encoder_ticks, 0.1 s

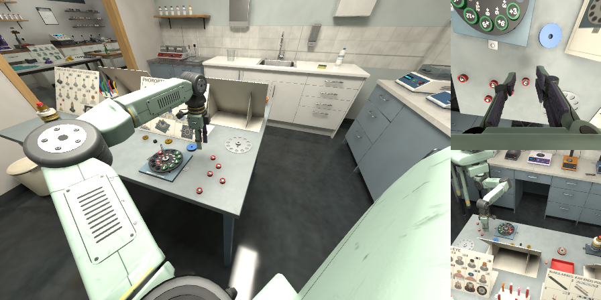R joints -17 113 90 84 68 92 -114, 723 -257 92, 0 0 -100, 73 -69 0, 38. Torso joints 613. Base. Head -34 40. Camera 226 -48 492, 63 -43 -64, -56 -83 0
1859,3329,3074,3000,2818,3100,750,38,613,0,0,2048,1657,2505

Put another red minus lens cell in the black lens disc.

1882,3312,3078,3043,2833,3079,781,38,613,0,0,2048,1657,2505
